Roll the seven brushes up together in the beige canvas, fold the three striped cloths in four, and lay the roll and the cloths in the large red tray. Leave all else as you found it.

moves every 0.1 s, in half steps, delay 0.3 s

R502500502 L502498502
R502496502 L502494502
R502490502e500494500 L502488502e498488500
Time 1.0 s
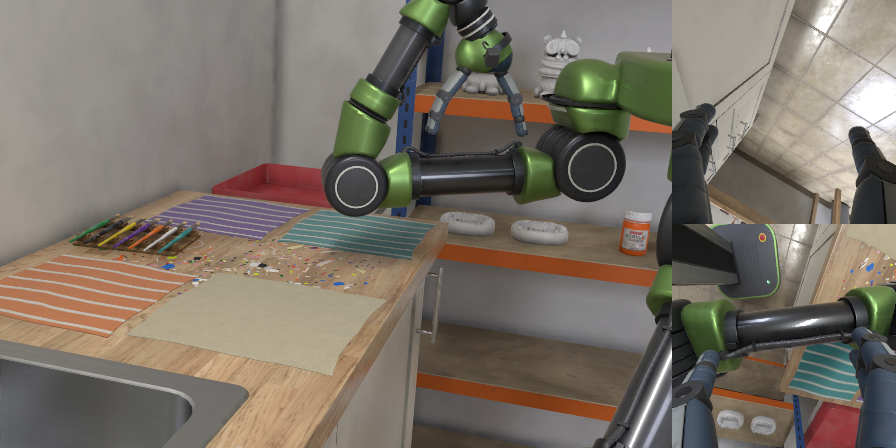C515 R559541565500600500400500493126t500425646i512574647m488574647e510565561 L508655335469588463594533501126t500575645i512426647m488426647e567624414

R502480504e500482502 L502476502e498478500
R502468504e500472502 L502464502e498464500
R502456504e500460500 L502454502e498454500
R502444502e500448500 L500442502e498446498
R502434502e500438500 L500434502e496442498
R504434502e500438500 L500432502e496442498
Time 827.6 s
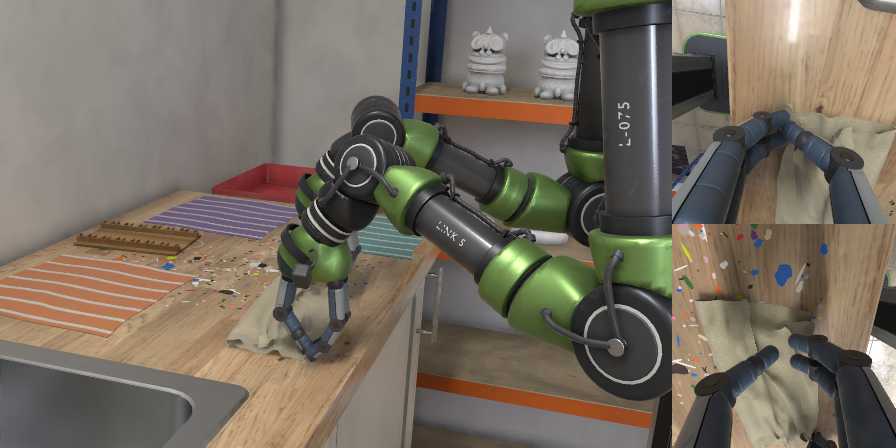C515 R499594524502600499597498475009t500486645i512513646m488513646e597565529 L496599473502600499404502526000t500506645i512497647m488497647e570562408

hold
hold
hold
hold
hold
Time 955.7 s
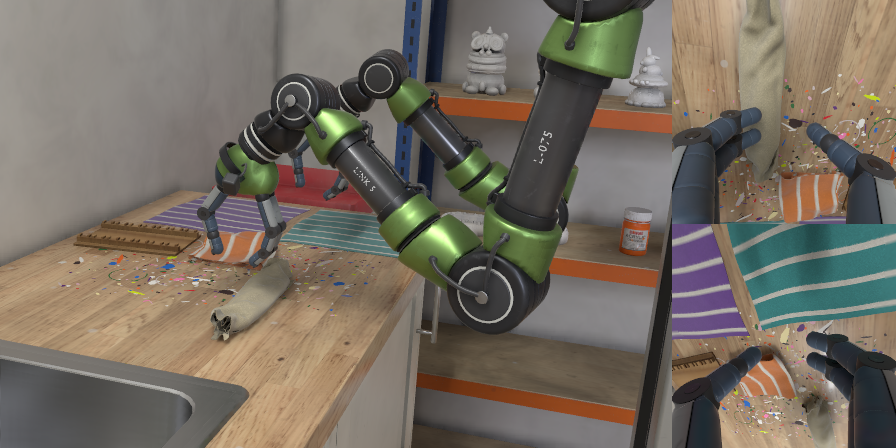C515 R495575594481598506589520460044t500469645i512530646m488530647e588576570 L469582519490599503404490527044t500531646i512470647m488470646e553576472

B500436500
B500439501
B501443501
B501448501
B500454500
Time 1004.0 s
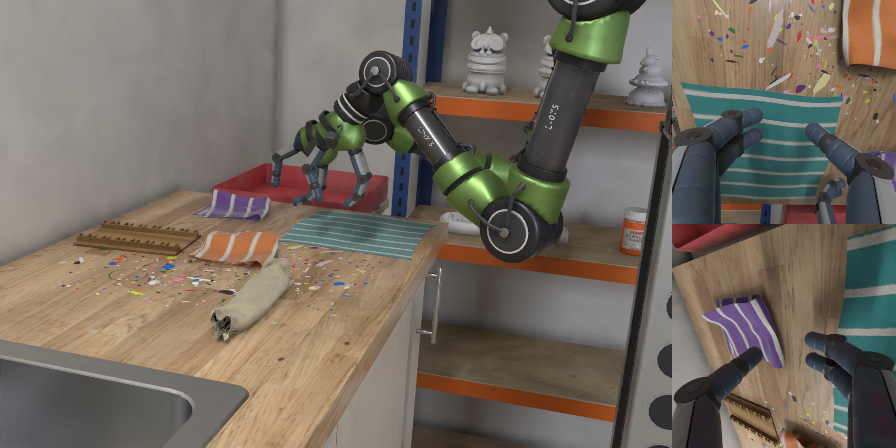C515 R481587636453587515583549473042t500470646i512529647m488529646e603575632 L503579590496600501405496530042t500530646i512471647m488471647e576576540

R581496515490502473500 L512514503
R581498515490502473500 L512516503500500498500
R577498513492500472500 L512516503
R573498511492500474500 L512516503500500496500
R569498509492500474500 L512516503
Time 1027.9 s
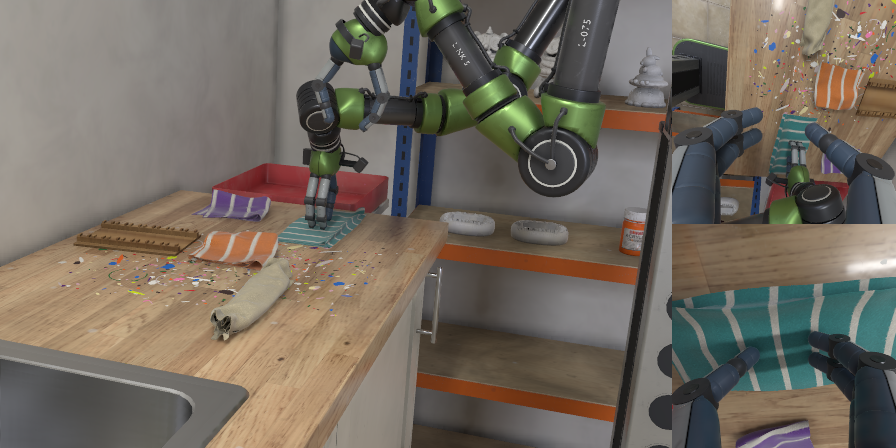C515 R498598622499600499470499405048t500467646i512532647m488532647e577535625 L506540563490599503402490516042t500530645i512471647m488471647e584547532

hold
Rt500505500i500496500m500496500
Ri500495500m500495500
Rt500505500i500495500m500495500
Rt500505500i500495500m500495500
Rt500505500i500495500m500495500
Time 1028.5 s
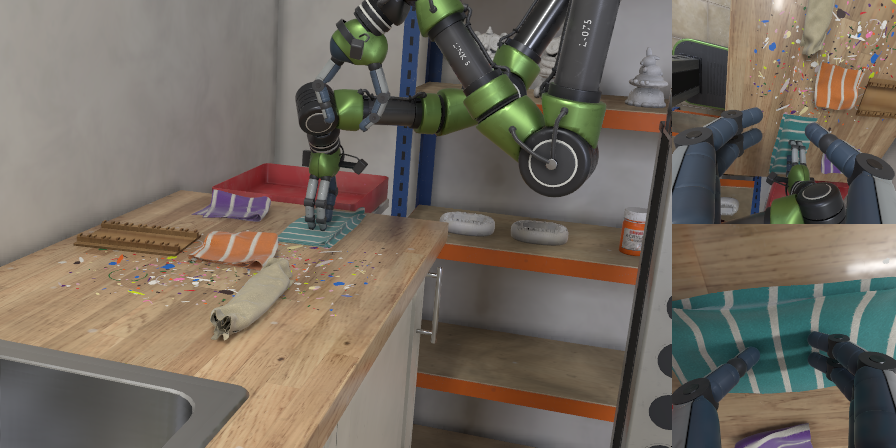C515 R498599622499600499470499405045t500468646i512530647m488530647e577535624 L506540563490599503402490516042t500530645i512471647m488471647e584547532

Rt500505500i500495500m500495500
Rt500505500i500495500m500495500
Rt500505500i500495500m500495500
Rt500505500i500495500m500495500
Rt500505500i500495500m500495500
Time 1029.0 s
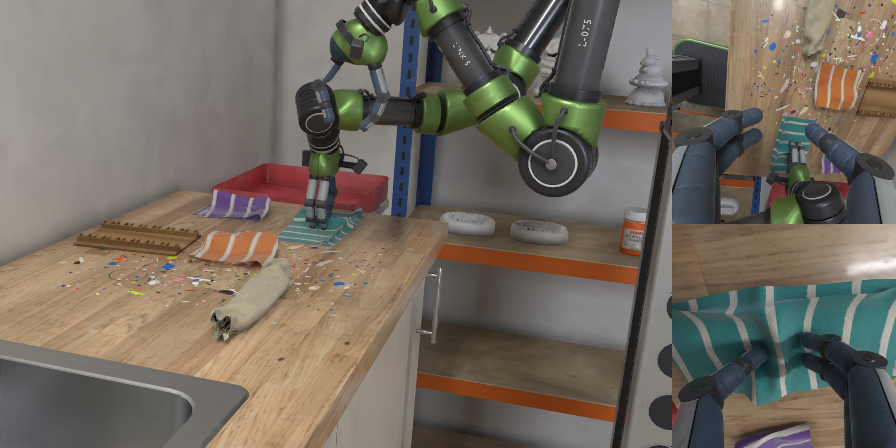C515 R498599622499600499470499405032t500474645i512524647m488523647e577535624 L506540563490599503402490516042t500530645i512471647m488471647e584547532

Rt500505500i500495500m500495500
Rt500505500i500495500m500495500
Rt500504500i500495500m500495500
Rt500504500i500495500m500495500
Rt500504500i500495500m500495500
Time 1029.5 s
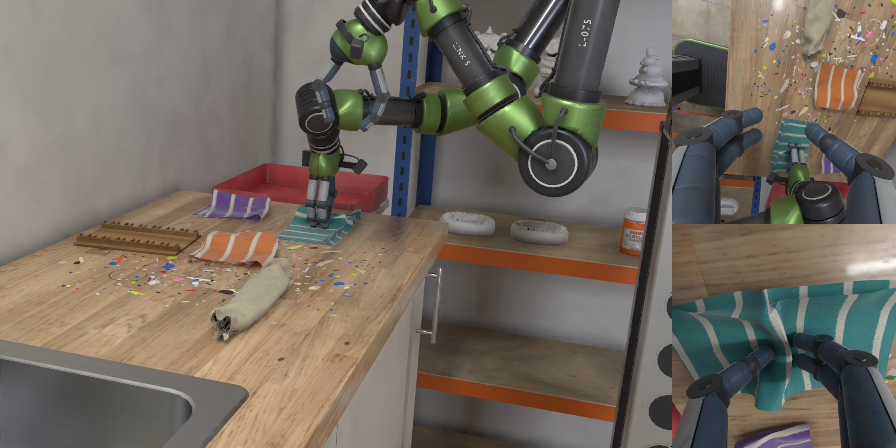C515 R498599622499600499470499405018t500481645i512517647m488517647e577535624 L506540563490599503402490516042t500530645i512471647m488471647e584547532

Rt500505500i500495500m500495500
Rt500505500i500495500m500494500
Rt500505500i500494500m500494500
Rt500501500i500494500m500494500
Ri500494499m500493499
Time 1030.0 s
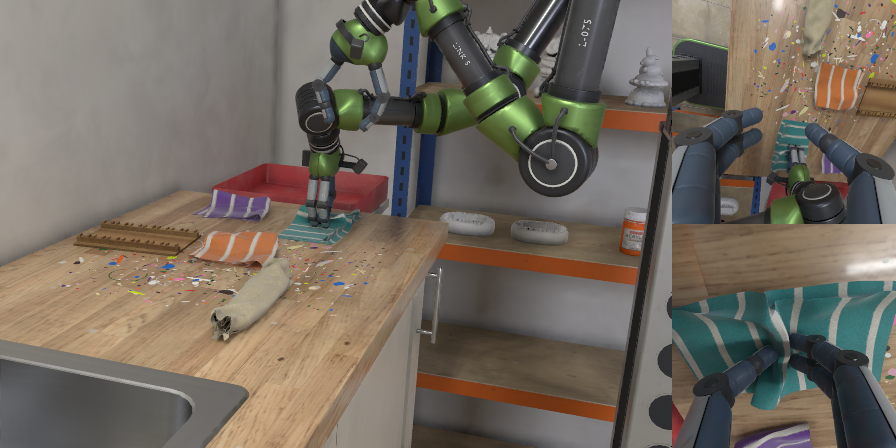C515 R498599622499600499470499405008t500486646i512511647m488511647e577535625 L506540563490599503402490516042t500530645i512471647m488471647e584547532

Ri500494499m500493499
Rt500502499i500499499m500497498
Rt500506498i500497499m500495498
Rt500508497i500496498m500494497
L502500502
hold
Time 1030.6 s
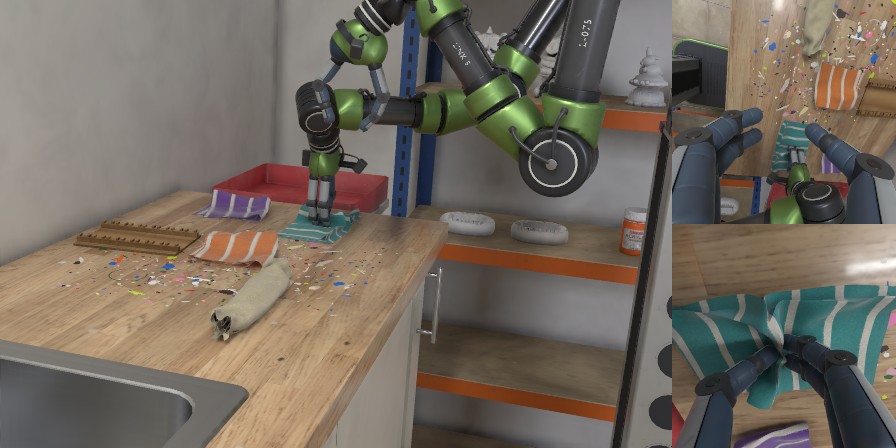C515 R498598622499600499470499405002t500486646i512504647m488506648e577535624 L506540563490599503402490516042t500530645i512471647m488471647e584547532

hold
Ri500497499
Rt500506498i500496498
R504500502
R504498502
R504494500500500502500
R504488500
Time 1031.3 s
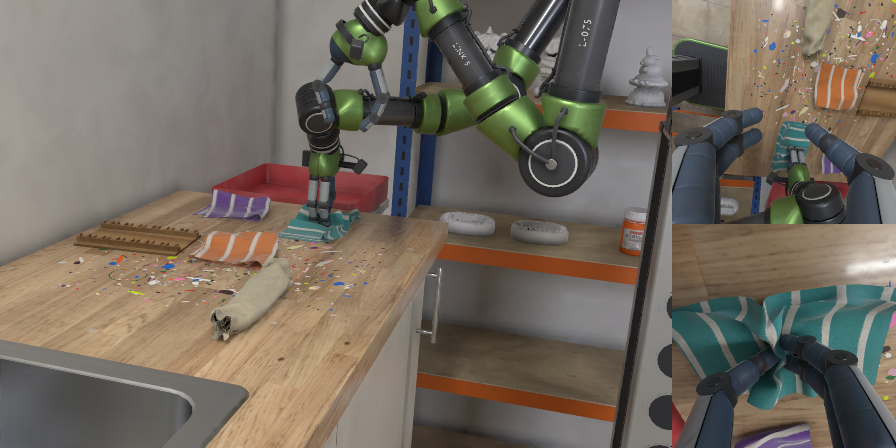C515 R498599622499600499470499405000t500489645i512503646m488504646e577535625 L506540563490599503402490516042t500530645i512471647m488471647e584547532

R502484500502500504500
R502478502502498504500
R500474502502498504500
R500470502502498506500
R498466504502498506500
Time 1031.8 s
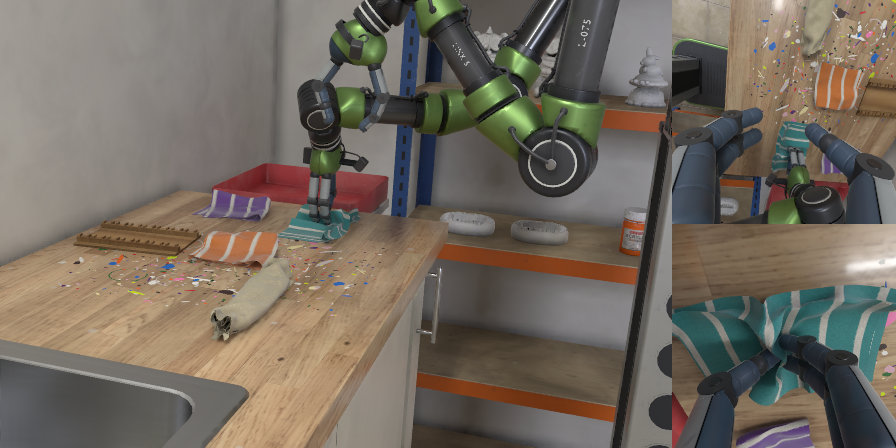C515 R498597622498600500470499405000t500489645i512504646m488504646e578536625 L506540563490599503402490516042t500530645i512471647m488471647e584547532

R496462504502498506500
R494460506505496508500
R493456509
R493452513504496506500
R491448517502498506500
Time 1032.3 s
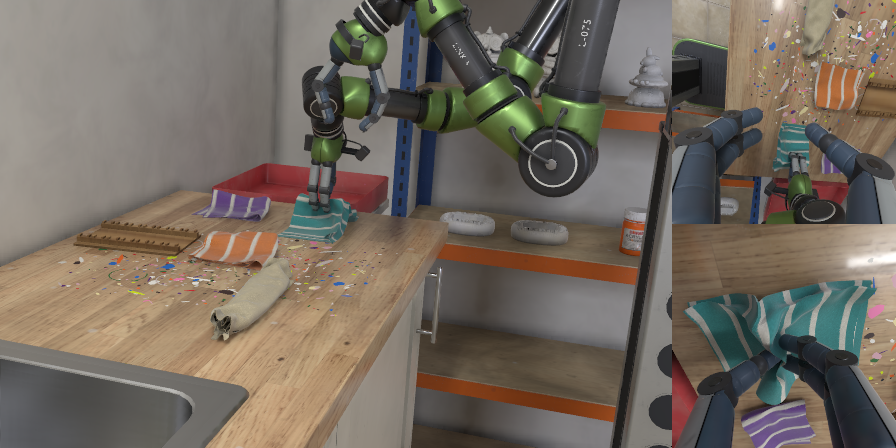C515 R497590623494600501472500404000t500489645i512503646m488504646e580536625 L506540563490599503402490516042t500530645i512471647m488471647e584547532

R491448521
R488446527500498504500
R486448531502498504500
R486450537502498504500
R485452541
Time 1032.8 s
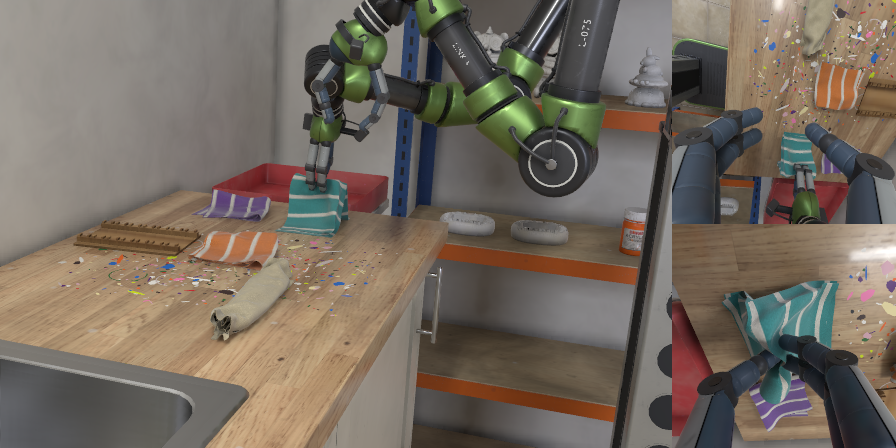C515 R495581626490599503474501403000t500489645i512503646m488504646e580537625 L506540563490599503402490516042t500530645i512471647m488471647e584547532

R485456543
R485462545
R487468545500500498500
R487472547
R487476545
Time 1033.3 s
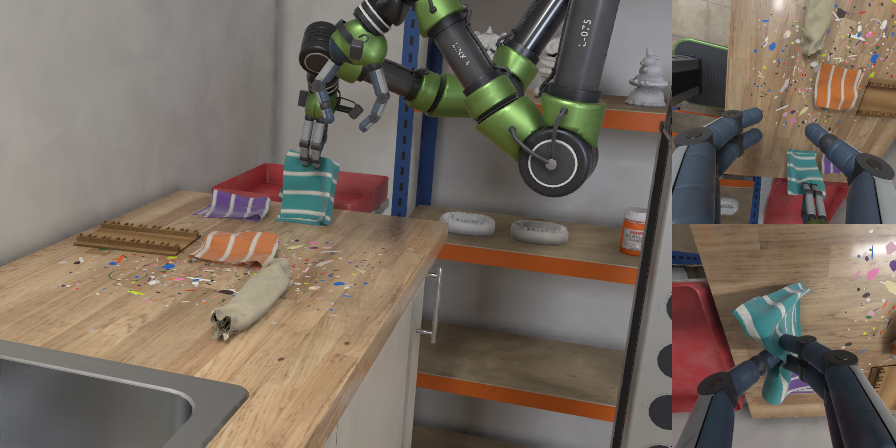C515 R491571634488599504475501403000t500489645i512503646m488504646e577535627 L506540563490599503402490516042t500530645i512471647m488471647e584547532

R491480543
R493484539
R492486535500500498500
R492488533
R494490528
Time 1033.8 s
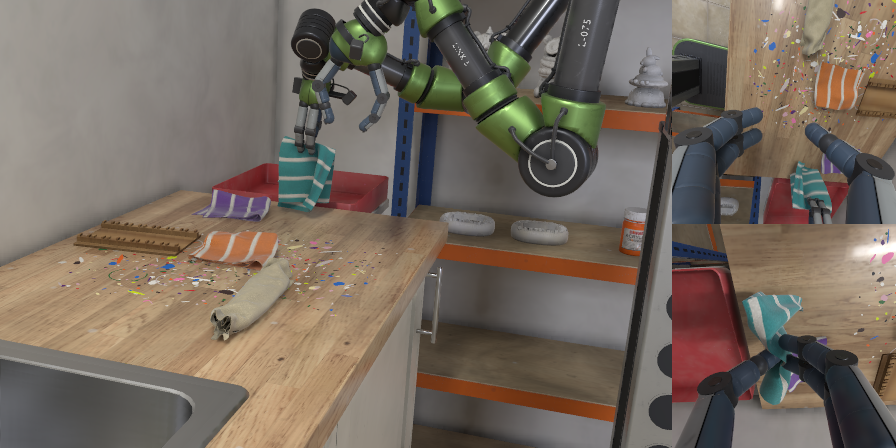C515 R488566643489599504475501403000t500489645i512503646m488504646e573533630 L506540563490599503402490516042t500530645i512471647m488471647e584547532

R496494524
R497494520
R499496514
hold
hold
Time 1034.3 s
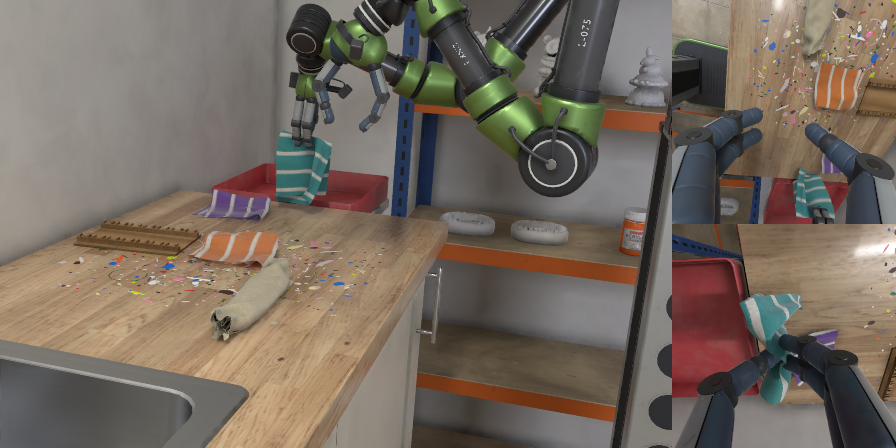C515 R486564649490599503475501403000t500489645i512503646m488504646e571532633 L506540563490599503402490516042t500530645i512471647m488471647e584547532

hold
L502498500
hold
hold
hold
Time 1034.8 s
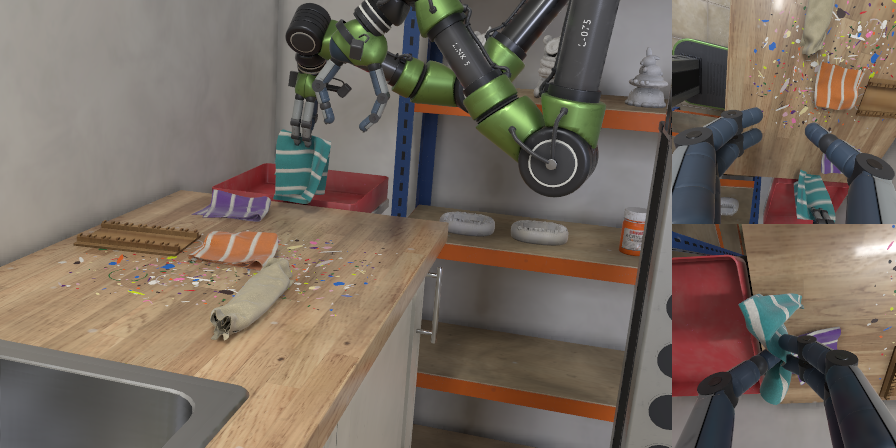C515 R486564650490599503475501403000t500489645i512503646m488504646e570532633 L506540563490599503402490516042t500530645i512471647m488471647e584547532

hold
hold
hold
hold
hold
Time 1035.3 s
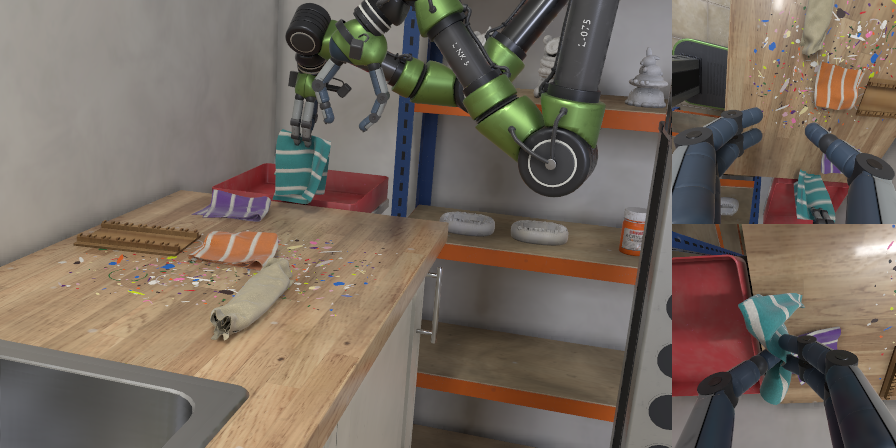C515 R486564650490599503475501403000t500489645i512503646m488504646e570532633 L506540563490599503402490516042t500530645i512471647m488471647e584547532

hold
R502496506
R501494512
R499492520500500498500
R498490524
R498488532500500496500
R497486538
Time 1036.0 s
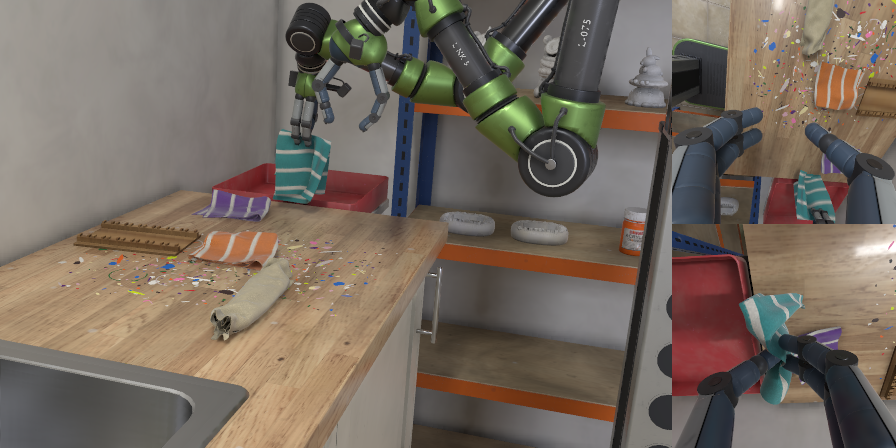C515 R486564651490599503475501403000t500489645i512503646m488504646e570532634 L506540563490599503402490516042t500530645i512471647m488471647e584547532

R497484544502500496500
R497482550502500496500
R496480558502500496500
R496478566502500494500
R497478572502500494500
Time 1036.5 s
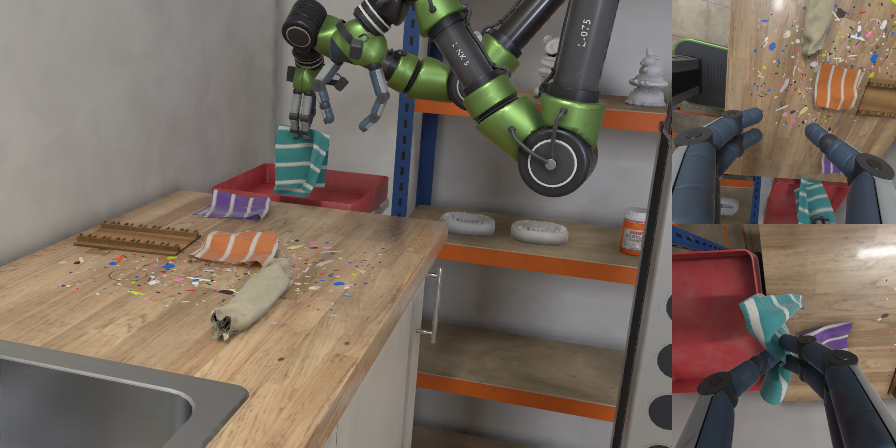C515 R485561658493600503475501403000t500489645i512503646m488504646e568530636 L506540563490599503402490516042t500530645i512471647m488471647e584547532

R497476578502500494500
R499476582502500494500
R502476586501500492500
R502476588504500494500
R504478588506500496500
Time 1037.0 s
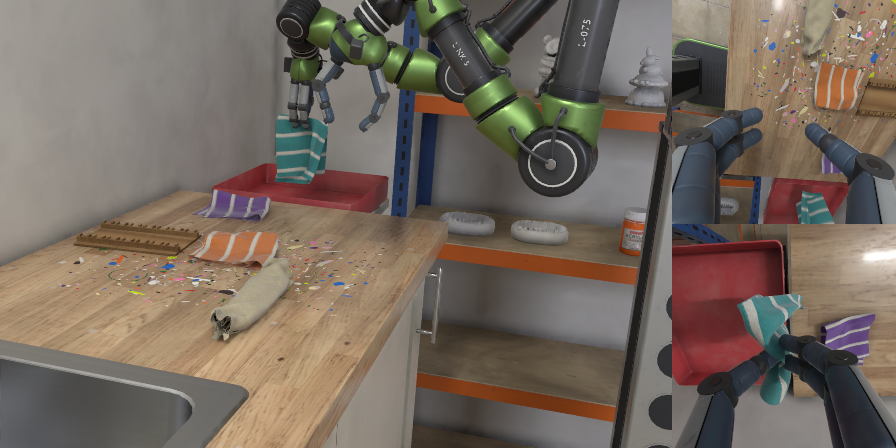C515 R484557671497600504475503403000t500489645i512503646m488504646e564526642 L506540563490599503402490516042t500530645i512471647m488471647e584547532

R504478586508500497500
R504478586510502497500
R504476586512502497500
R506478586512502497500
R508480588512502497500
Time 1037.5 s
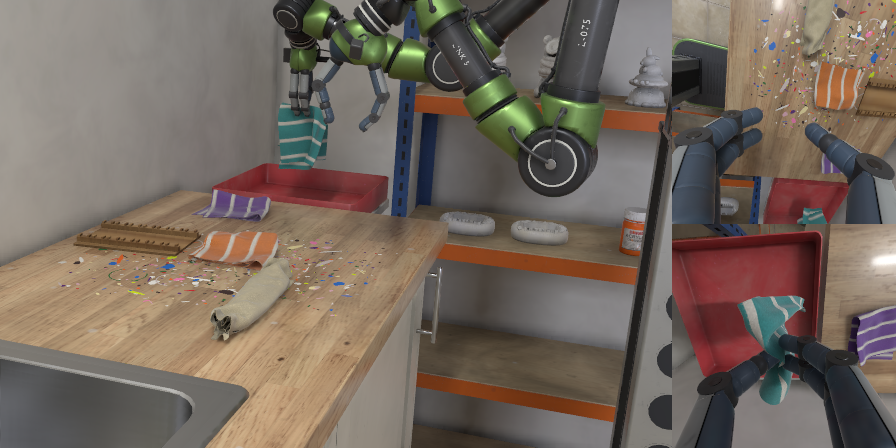C515 R484553688501600506475506403000t500489645i512503646m488504646e560522649 L506540563490599503402490516042t500530645i512471647m488471647e584547532

R510482588510502497500
R514486585510500497500
R518486585512502497500
R521492581514502497500
R523494579514502497500
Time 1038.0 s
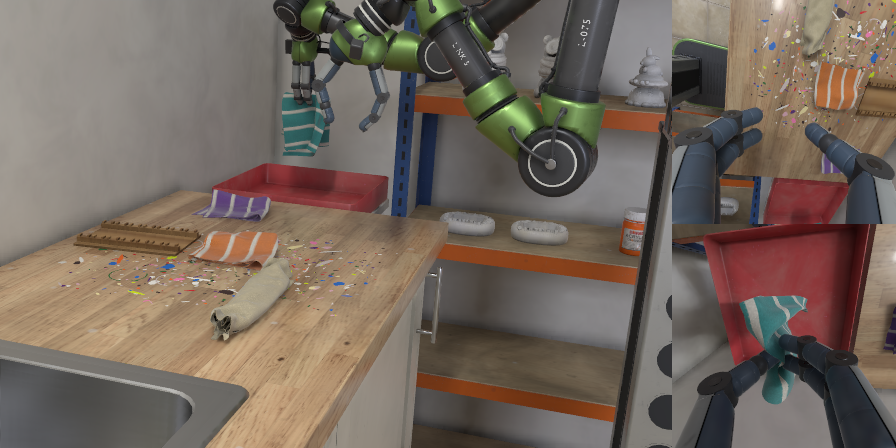C515 R485549708504599514474514405000t500489645i512503646m488504646e557518657 L506540563490599503402490516042t500530645i512471647m488471647e584547532

R525496572514502497500
R525498567514502497500
R522498559514502497500
R520498553512502497500
R517498547512502497500
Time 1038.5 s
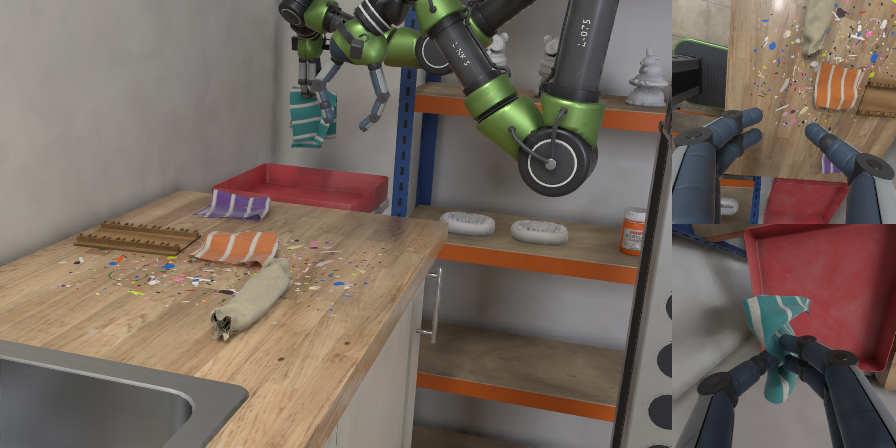C515 R488548725507597522473523406000t500489645i512503646m488504646e558516663 L506540563490599502402490516042t500530645i512471647m488471647e584547532

R515498541510502497500
R512498533508502497500
R512498525506502500500
R509498517506500500500
R507498514504500500500
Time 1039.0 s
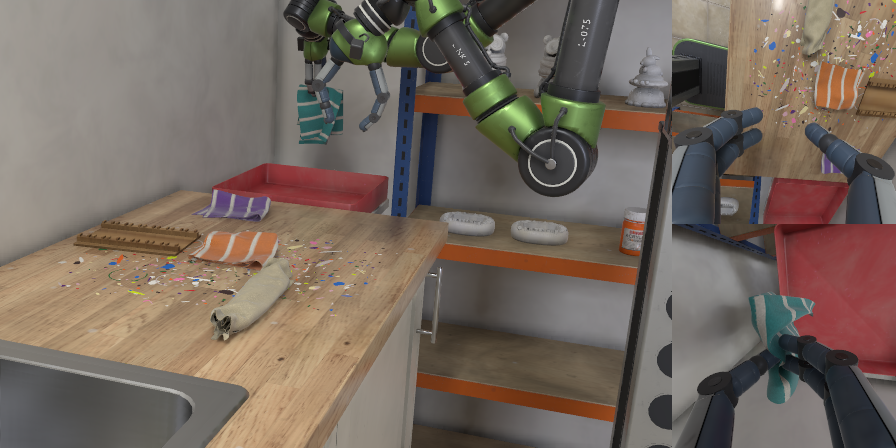C515 R492548737509595530473531409000t500489645i512503646m488504646e559515666 L506540563490599502402490516042t500530645i512471647m488471647e584547532

hold
hold
hold
hold
hold
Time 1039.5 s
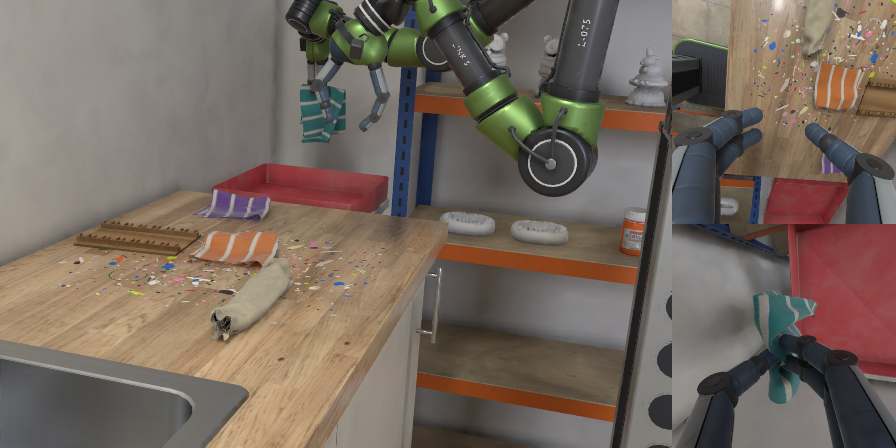C515 R493548741510594533472534410000t500489645i512503646m488504646e559515667 L506540563490599502402490516042t500530645i512471647m488471647e584547532

hold
R502498496
hold
hold
hold
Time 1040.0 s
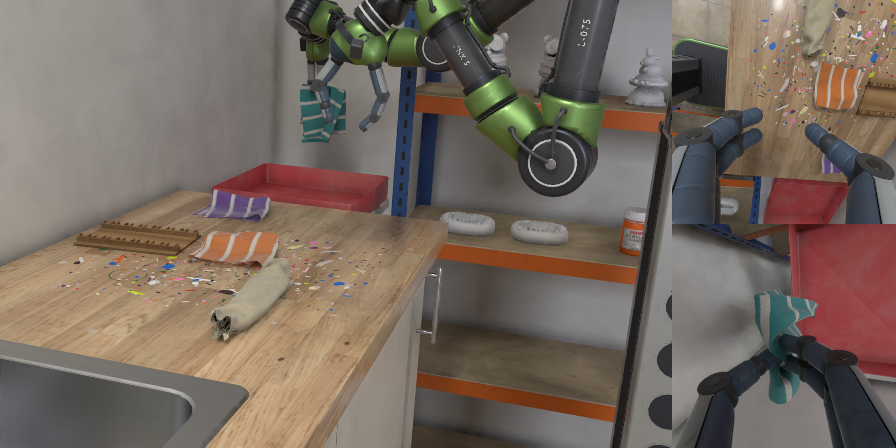C515 R493548741510594533472534410000t500489645i512503646m488504646e559515668 L506540563490599502402490516042t500530645i512471647m488471647e584547532

hold
hold
hold
hold
hold
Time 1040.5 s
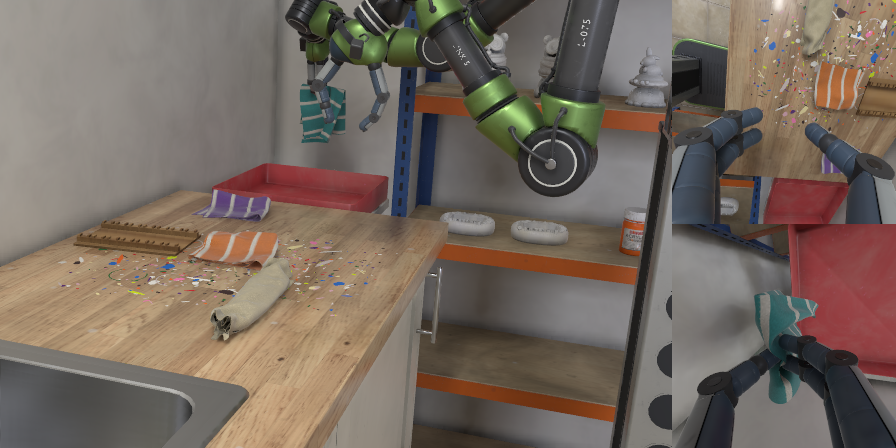C515 R493548741510594533472534410000t500489645i512503646m488504646e559515667 L506540563490599502402490516042t500530645i512471647m488471647e584547532

hold
hold
R501498492
R499498486
R497500478
R496502474
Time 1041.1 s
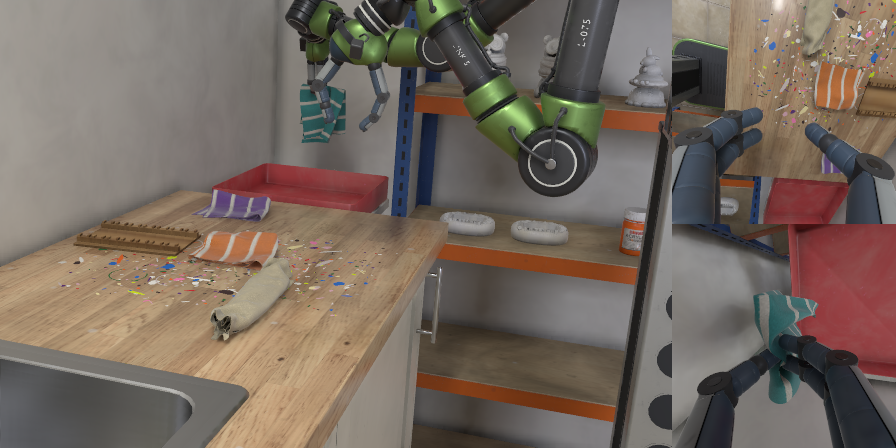C515 R493548741510594533472534410000t500489645i512503646m488504646e559515667 L506540563490599502402490516042t500530645i512471647m488471647e584547532

R494502474
R494502474
R495500480
R499500484
R499498490
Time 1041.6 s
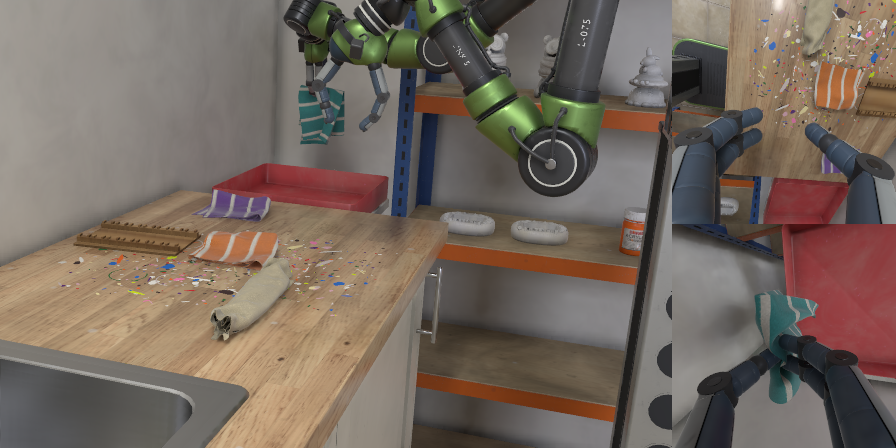C515 R492548737510594533472534410000t500489645i512503646m488504646e559516666 L506540563490599502402490516042t500530645i512471647m488471647e584547532

hold
R502498496
hold
hold
hold
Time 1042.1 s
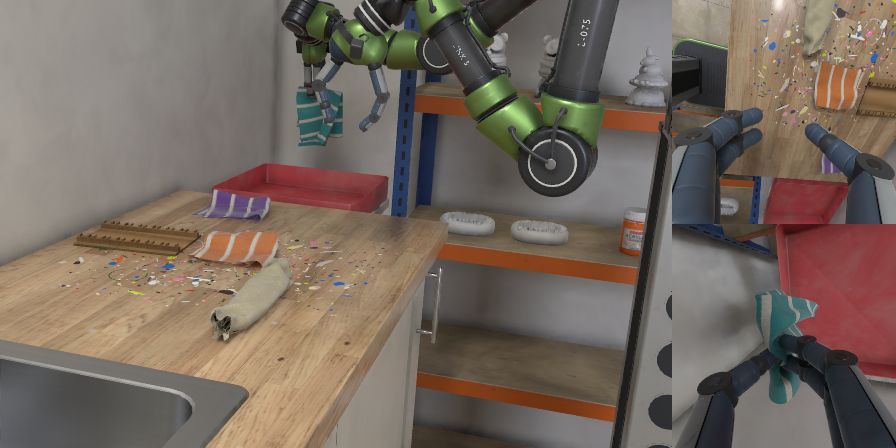C515 R491549735510594533472534410000t500489645i512503646m488504646e559516664 L506540563490599502402490516042t500530645i512471647m488471647e584547532

hold
R502504498e496502502 L502506498e496506502
R502516498e496514502 L502518498e496518502
R502532498e496530502 L502534498e496536502
R502548500e496544502 L502550498e498548500
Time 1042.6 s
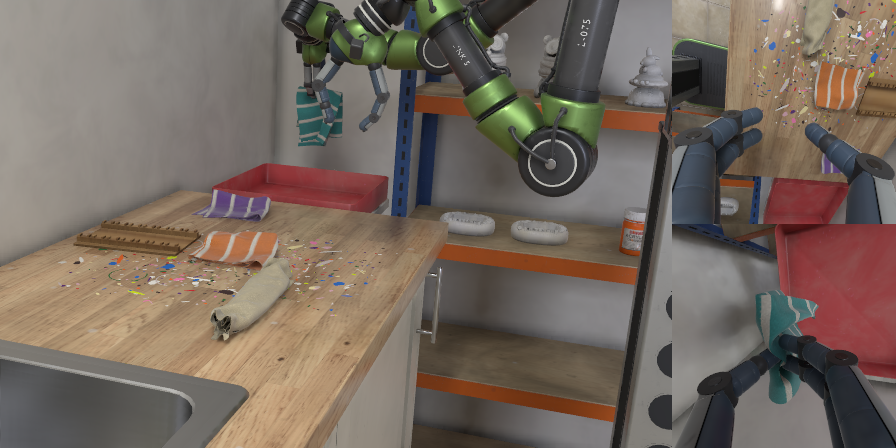C515 R491549734510594533472534410000t500489645i512503646m488504646e559516664 L506540563490599502402490516042t500530645i512471647m488471647e584547532

R502562500e498552502 L502564500e504554498
R502564500e498552500 L502566500e506556498
R502560498e498552500 L502560500e502554498
R502554498e498550500 L502554498e498554500
R504550498e496550500 L502550498e496554502
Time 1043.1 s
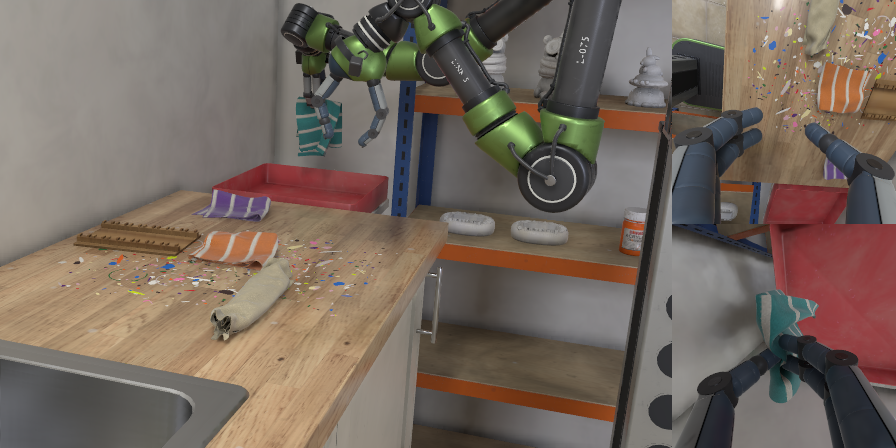C515 R491555734510594533472534410000t500489645i512503646m488504646e559523664 L506546563490599502402490516042t500530645i512471647m488471647e585554531

R502550498e496550502 L502552498e496554502
R502550498e496550502 L502552498e496554502
R502552498e496550502 L502554498e496554502
R502550498e496550502 L502552498e494554502
R502542498e496550502 L502542498e488554507
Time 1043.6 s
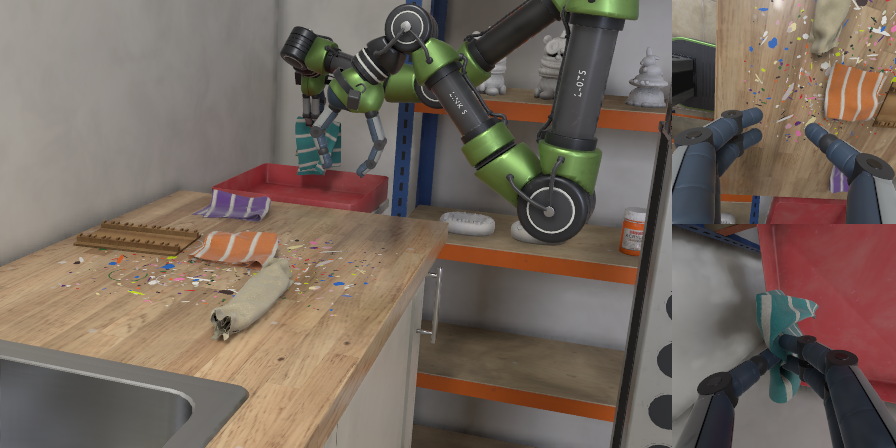C515 R491568734510594533472534410000t500489645i512503646m488504646e559534664 L506560563490599502402490516042t500530645i512471647m488471647e585565531

R502526498e496536502 L502528500e484542507
L502512500
hold
hold
hold
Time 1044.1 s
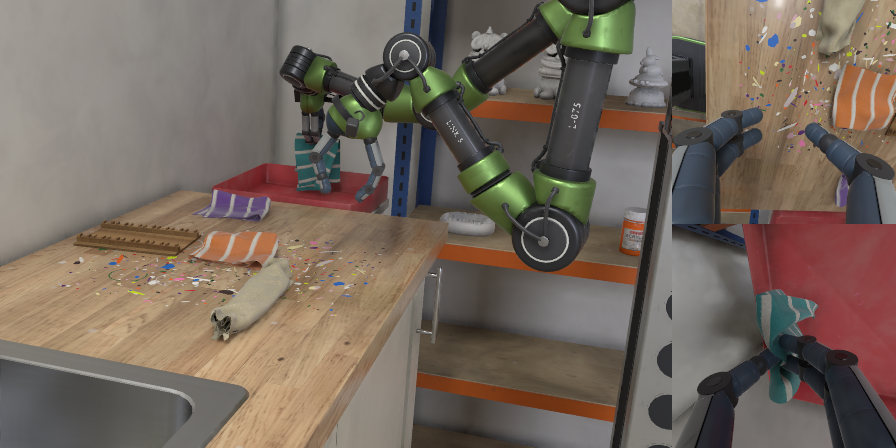C515 R491578734510594533472534410000t500489645i512503646m488504646e559545664 L506570563490599502402490516042t500530645i512471647m488471647e584576532

hold
hold
L502500498
hold
R504498502
R504498506504500498500
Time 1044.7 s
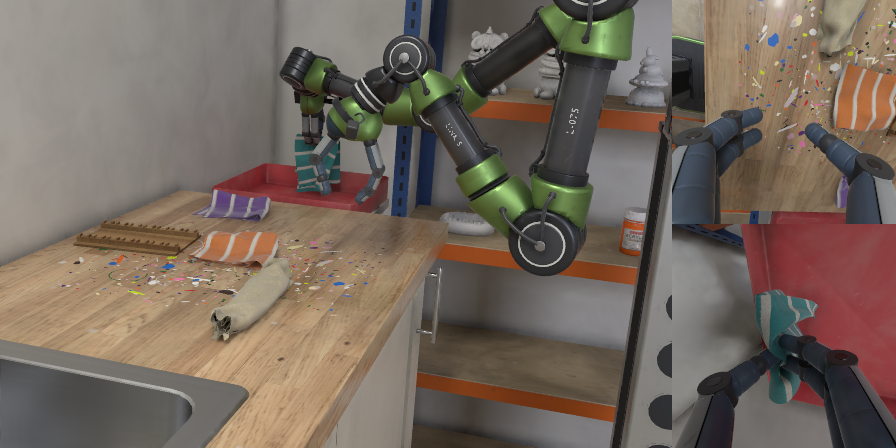C515 R491578734510594533472534410000t500489645i512503646m488504646e558546664 L506570563490599502402490516042t500530645i512471647m488471647e584577532

R507500510508500497500
R507502514512500497500
R507506514518500495500
R505510510522500493500
R504518502524500492500
R499524492524500494500
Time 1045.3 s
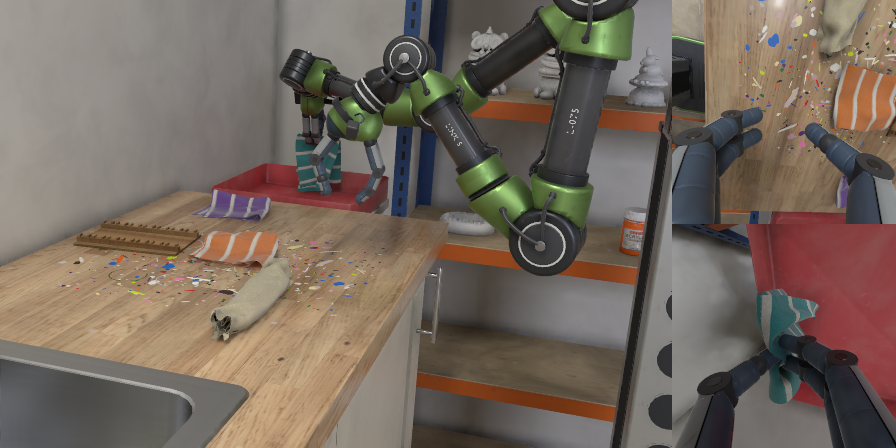C515 R492579736511593536473538412000t500489645i512503646m488504646e559546664 L506570563490599502402490516042t500530645i512471647m488471647e584577532

R497530482520500495500
R494532474516500495500
R494534468512500495500
R494534468508500497500
R494532466
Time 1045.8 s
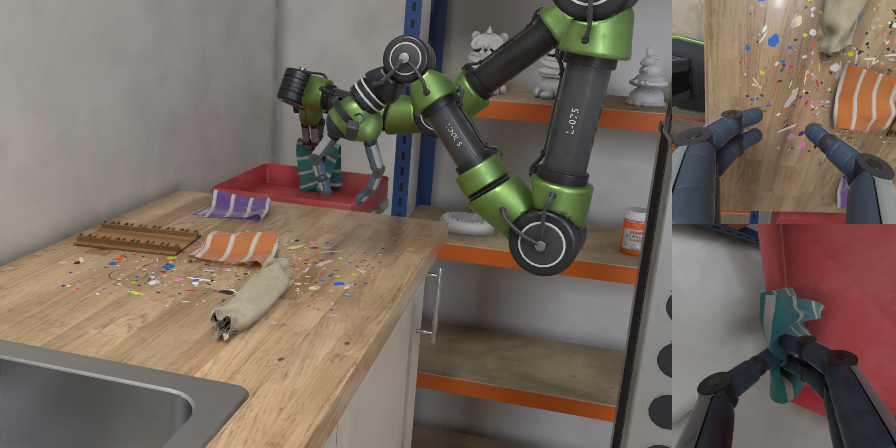C515 R492583737515585550475552418000t500489645i512503646m488504646e559548661 L506570563490599502402490516042t500530645i512471647m488471647e584577532

R492532466502500500500
R492532466502500500500
R492530466
R492530466502500500500
R494530466
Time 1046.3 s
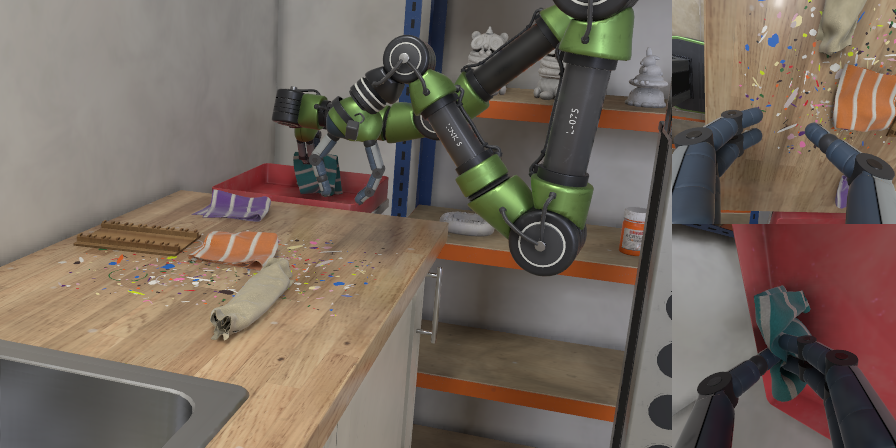C515 R490589731517582554476557421000t500489645i512503646m488503646e558548657 L506570563490599502402490516042t500530645i512471647m488471647e584577532

R492530466
R492532466
R492530466
R494530466
R492526468
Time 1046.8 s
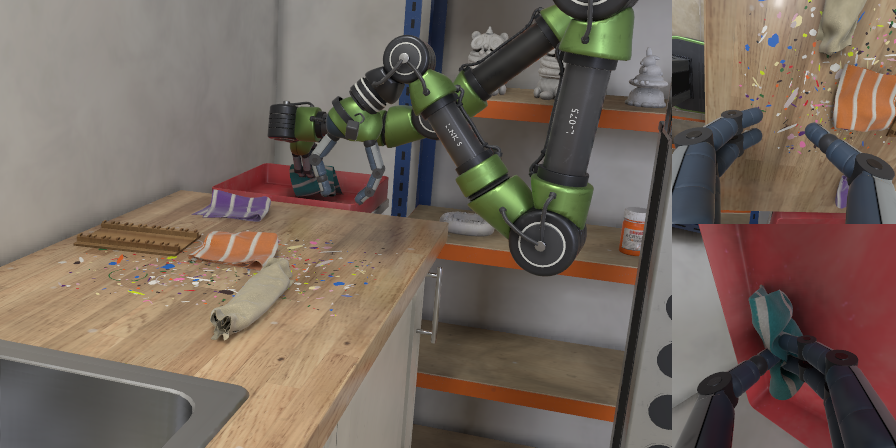C515 R488597724517581555476558422000t500489645i512503646m488503646e556547654 L506570563490599502402490516042t500530645i512471647m488471647e584577532

R494524470
R494520474
R497518478
R497512482
R499508486
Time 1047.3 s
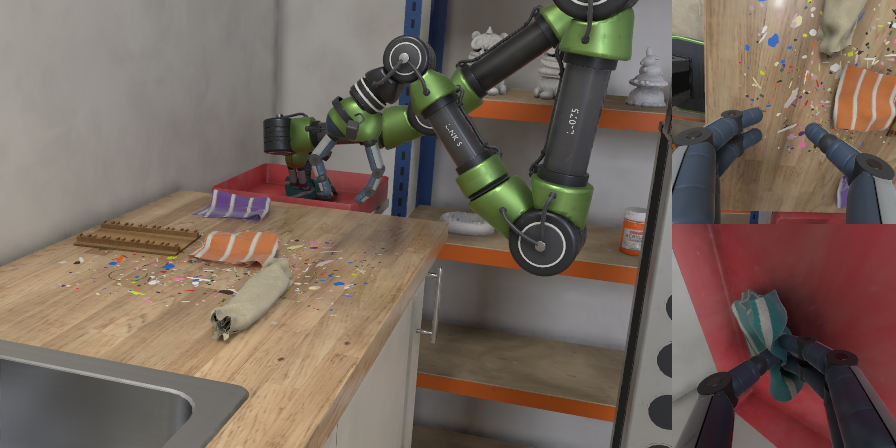C515 R486603717517581555476558422000t500489645i512503646m488503646e553545652 L506570563490599502402490516042t500530645i512471647m488471647e584577532

R501504492
hold
R504500498
hold
hold
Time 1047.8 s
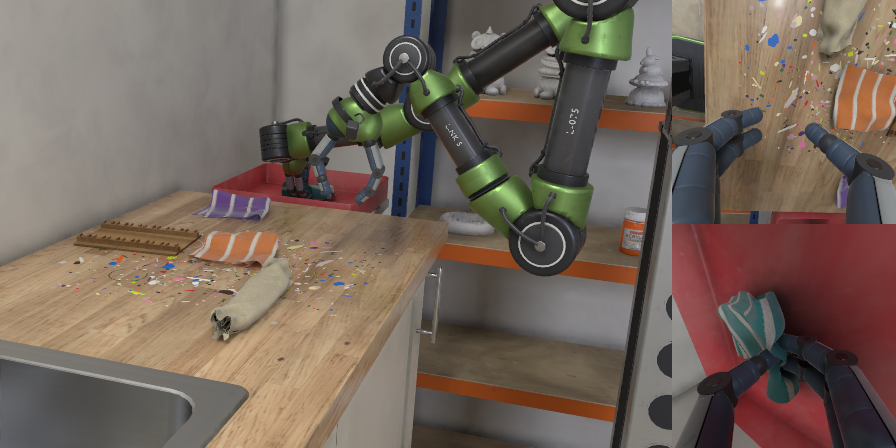C515 R485606714517581555476558422000t500489645i512503646m488503646e551543651 L506570563490599502402490516042t500530645i512471647m488471647e584577532

hold
R502498498t500503499i500499499m500499499
R502498496t500493500i500511501m500511501
R499496492t500482501i500524501m500524501
R499496488498500500500t500478501m500522501
R499494484496500502500i500520500m500520500
R499494482494500502500
R497494478492500503500
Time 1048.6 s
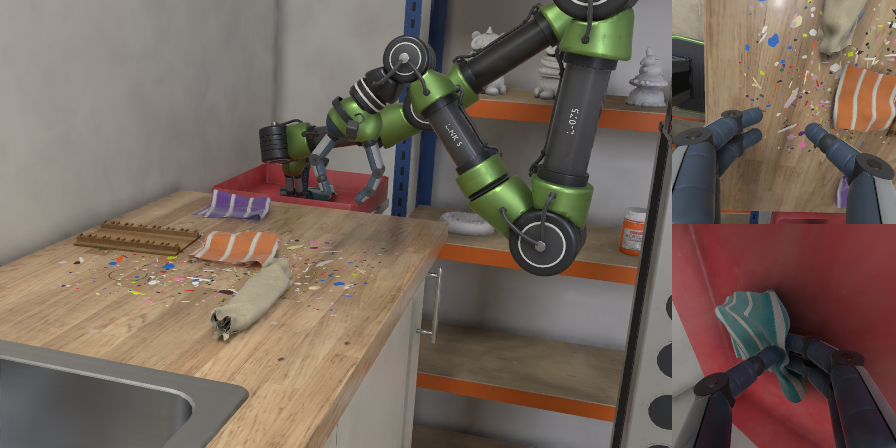C515 R485606713517582555476558422011t500483645i512512646m488512647e551543651 L506570563490599502402490516042t500530645i512471647m488471647e584577532

R496494474490500503500
R494490470486500505500
R494486468484500505500
R494476472482500505500
R497468478480500505500
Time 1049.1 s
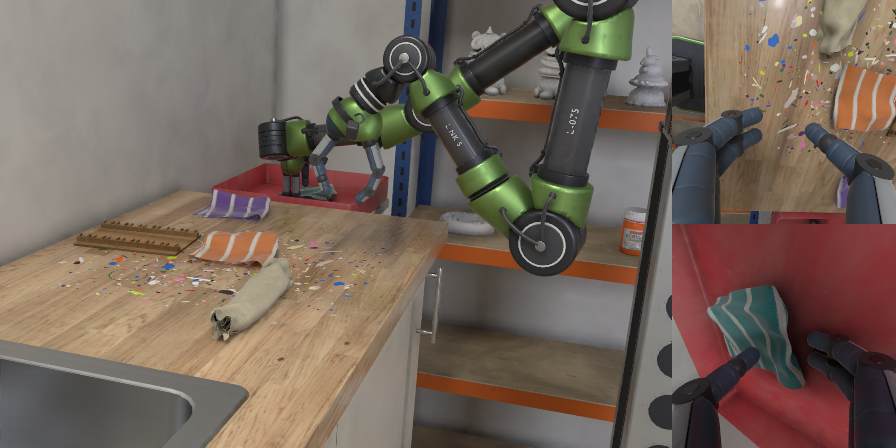C515 R484606710516584552475555420047t500467646i512531647m488531647e552544649 L506570563490599502402490516042t500530645i512471647m488471647e584577532

R499458484480500507500
R501450488480500507500
R503448490480500505500
R503448490480500505500
R503448492482500505500
